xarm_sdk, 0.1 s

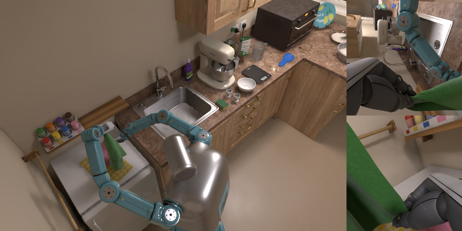R 647 -39 978, -24 85 -47, 96 27 0, 0, tips 14 38 126, 19 51 126, 5 49 125. L 581 -24 1312, 61 -28 -75, 41 91 0, 0, tips 15 -45 125, 25 -50 126, 4 -51 126. Base. Camera -193 579 2399, 32 -58 -75, -91 -41 -6
right.set_servo_cartesian([646.5, -38.6, 978.5, 179.7, -62.0, 106.1])
right.set_gripper_position(0)
right.move_thumb(13.9, 38.3, 126.1)
right.move_index(19.4, 51.1, 125.6)
right.move_middle(4.6, 48.8, 125.1)
left.set_servo_cartesian([580.7, -23.6, 1312.1, -179.8, 41.8, 155.9])
left.set_gripper_position(0)
left.move_thumb(14.6, -45.0, 124.6)
left.move_index(25.1, -50.4, 125.7)
left.move_middle(3.8, -50.7, 125.5)
base.move(0.0, 0.0, 0.0)

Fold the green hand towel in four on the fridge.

right.set_servo_cartesian([646.5, -38.6, 978.5, 179.7, -62.0, 106.0])
right.move_thumb(17.0, 64.6, 115.9)
right.move_index(19.6, 35.6, 119.0)
right.move_middle(4.6, 43.0, 121.5)
left.set_servo_cartesian([580.6, -23.6, 1312.2, -179.8, 41.8, 155.8])
left.move_thumb(17.0, -64.6, 115.7)
left.move_index(19.7, -35.8, 119.1)
left.move_middle(4.4, -43.8, 121.4)
base.move(0.1, 0.0, 0.0)
